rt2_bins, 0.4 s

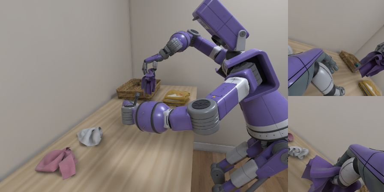R 541 -22 1107, 25 3 -97, 96 12 25, 1, tips 13 34 125, 22 50 125, 5 51 125, -13 49 123. L 544 163 989, -34 -90 -28, -94 35 0, 46, tips 15 -17 125, 21 -77 125, 4 -77 125, -13 -77 122. Base. Camera 264 1041 1333, 26 -92 -30, -96 -27 -3

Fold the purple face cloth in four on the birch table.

0 129 128 132 129 125 122 255 128 128 128 128 128 128 128 128 128 128 128 128 128 126 129 124 130 128 135 128 128 128 128 128 128 128 128 128 128 128 128 128 128 128
